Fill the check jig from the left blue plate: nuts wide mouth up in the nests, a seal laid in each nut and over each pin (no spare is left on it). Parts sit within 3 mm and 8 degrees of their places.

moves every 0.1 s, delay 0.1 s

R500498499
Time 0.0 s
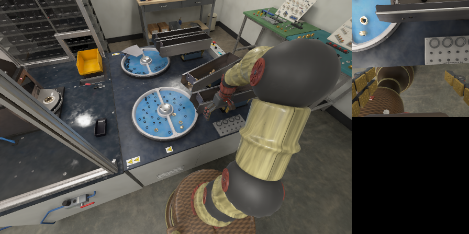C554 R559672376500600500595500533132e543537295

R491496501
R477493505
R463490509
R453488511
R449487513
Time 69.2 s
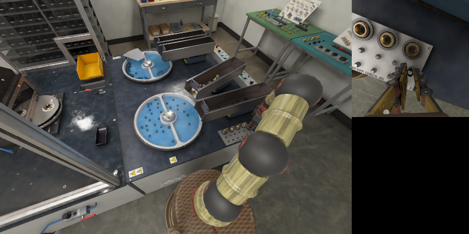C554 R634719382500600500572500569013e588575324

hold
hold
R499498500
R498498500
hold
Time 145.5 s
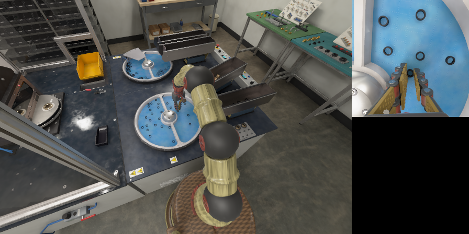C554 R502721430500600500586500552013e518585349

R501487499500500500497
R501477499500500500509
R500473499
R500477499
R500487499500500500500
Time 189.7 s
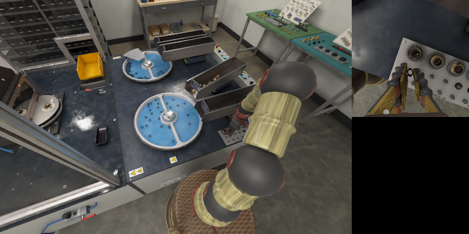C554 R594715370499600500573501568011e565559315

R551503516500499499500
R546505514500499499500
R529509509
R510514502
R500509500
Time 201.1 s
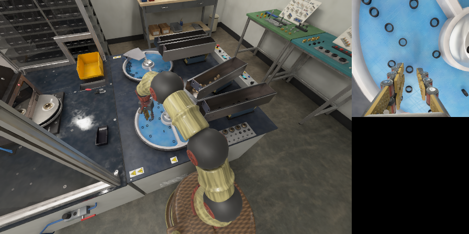C554 R447716403501600499596499471026e491579334

hold
R501499500
R501502500
R501507499
R501510498
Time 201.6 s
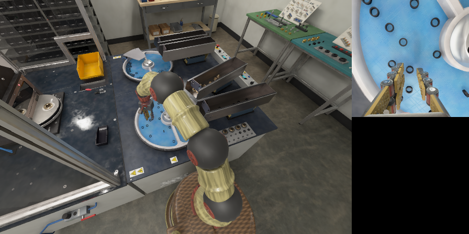C554 R447717403500600500596500471026e491580334

R500509498
R501505499
hold
hold
R501499499
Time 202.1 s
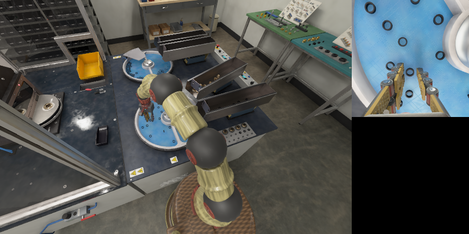C554 R447721403500600500596500471026e490582335

R501499499500500500486
hold
hold
hold
hold
hold
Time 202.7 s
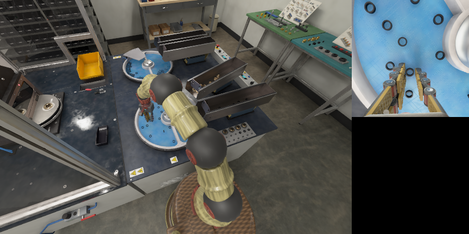C554 R447721403500600500596500471017e490582335

hold
R501498500500500500497
hold
hold
R502491499
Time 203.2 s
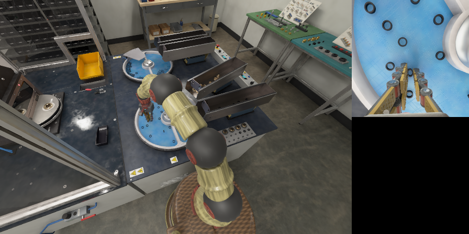C554 R447721403500600500596499471011e490582335

R503479498
R505473496
R510475493
R511484493
R506492496
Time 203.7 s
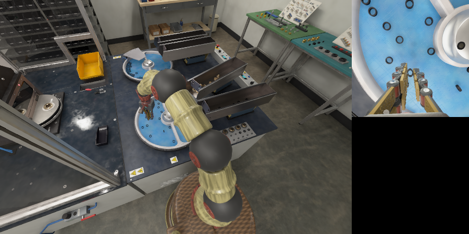C554 R449711401500600500596500471011e492575332

hold
hold
hold
hold
hold
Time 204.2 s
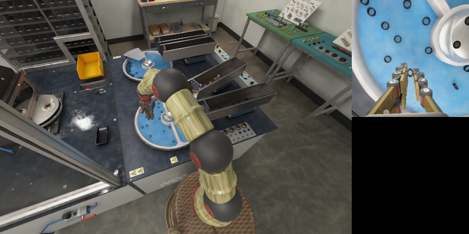C554 R450711400500600500596500471011e493574331

hold
hold
R514497492500498501500
R527497483500495501500
R539497475500493500500
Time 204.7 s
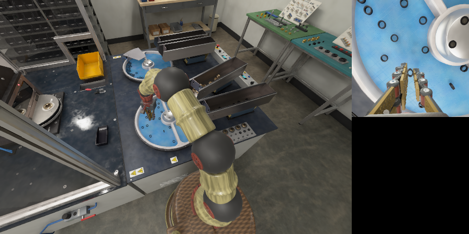C554 R454711398500600500596500473011e495573330

R545497472500491500500
R547497471500490500500
R546498471500491500500
R546498471499491499500
R547498471499491499500
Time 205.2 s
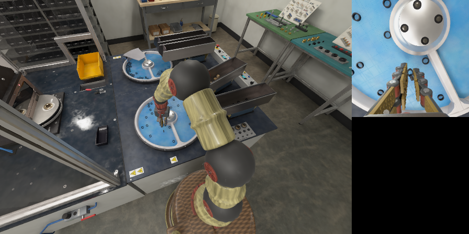C554 R477710383499600501599501490011e506562322

R547497471499491499500
R547497471500490499500
R546498471500490499500
R546498472499491499500
R548498474499491499500
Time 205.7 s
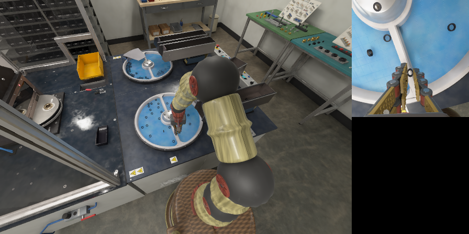C554 R502710368499600501600500508011e519554312

R550499477499490500500
R551499481500490500500
R552500485500489499500
R553501490500490498500
R554501495499490499500
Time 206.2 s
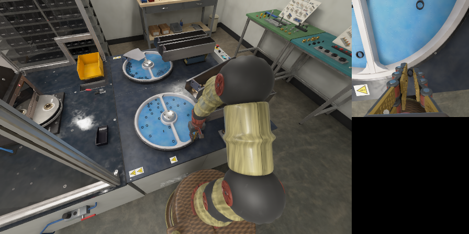C554 R529710357499600501596501527011e532550306

R554501500499490499500
R554502504500491498500
R554503509500491498500
R553503512500490499500
R552503514500490499500
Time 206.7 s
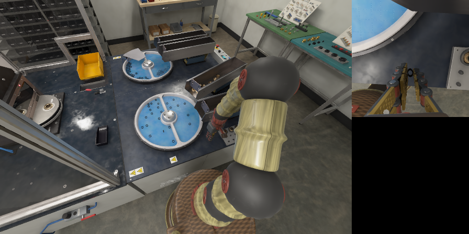C554 R558712359499600500590501544011e546551308

R552503516500491498500
R552503516500491498500
R552503516500491498500
R552503516501491499500
R552503516501491499500
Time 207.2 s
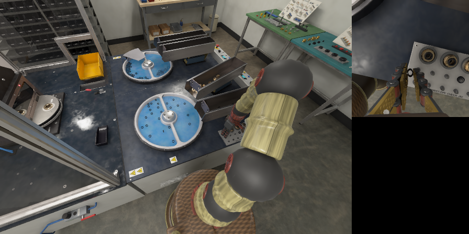C554 R586714367499600500581501559011e560557314

R550503514500491499500
R544504513500492498500
R527509509501495498500
R510514504
R501509500
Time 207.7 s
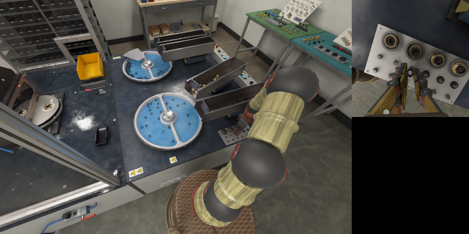C554 R606719372499600500572501569011e572565319

R499502499500500499500
hold
hold
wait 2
R499499499
R498499499
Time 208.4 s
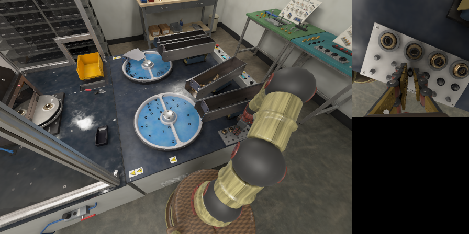C554 R607721373500600500572500569011e574567320

R498499499
hold
R499498499
hold
R500499499
R500501500
R500502500
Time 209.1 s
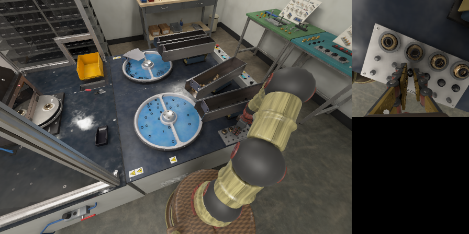C554 R606721373500600500572500569011e574567321

R499504499
R499505499500500500510
R500505499
hold
hold
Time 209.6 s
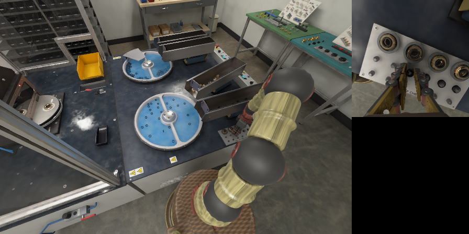C554 R607723374500600500572500569014e575568322

hold
hold
hold
hold
R498484499
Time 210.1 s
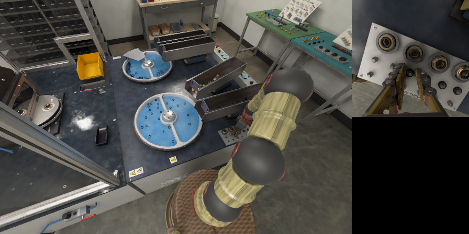C554 R606724373500600500572500569022e574568322

R495470497500500500505
R480469493501502500500
R463478487500504500500
R452487485500505500500
R449494485500506500500
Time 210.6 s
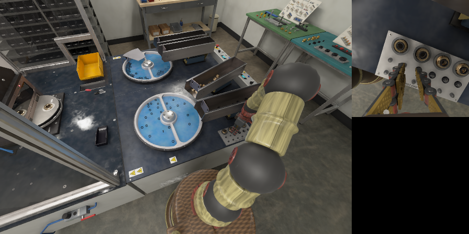C554 R598713371500600500574499567022e566559316

R449497484499506501500
R449496483499506501500
R449496483500506501500
R449496484500505501500
R448497485500505501500
